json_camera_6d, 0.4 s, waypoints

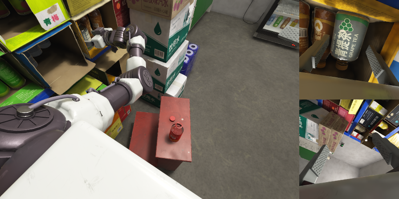R 240 -137 239, -58 -63 52, -58 -13 -80, 104. L -320 -319 750, -87 -20 45, -43 74 -51, 88. Camera 1298, 0 -56 -83
{"right": {"position": [0.240, -0.137, 0.239], "rotation": [-0.569, 0.768, 0.293, -0.583, -0.126, -0.802], "gripper": 0.104}, "left": {"position": [-0.320, -0.319, 0.750], "rotation": [0.232, 0.641, 0.732, -0.435, 0.741, -0.511], "gripper": 0.088}}

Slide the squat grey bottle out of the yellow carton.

{"right": {"position": [0.239, -0.137, 0.239], "rotation": [-0.570, 0.768, 0.294, -0.583, -0.126, -0.803], "gripper": 0.104}, "left": {"position": [-0.359, -0.334, 0.762], "rotation": [0.232, 0.641, 0.731, -0.439, 0.740, -0.510], "gripper": 0.088}}
